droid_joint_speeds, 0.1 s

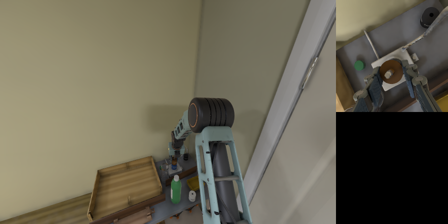R joints 7 34 7 104 -10 22 8, 611 -20 118, 33 -1 -94, -3 -100 0, 37. Torso joints 442. Base. Camera 13 121 740, 91 -14 -38, -15 -99 0

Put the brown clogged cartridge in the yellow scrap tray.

[0.01, -0.03, 0.01, 0.00, 0.01, 0.04, -0.01, 0.79, 0.000, 0.000, 0.000, 0.00]
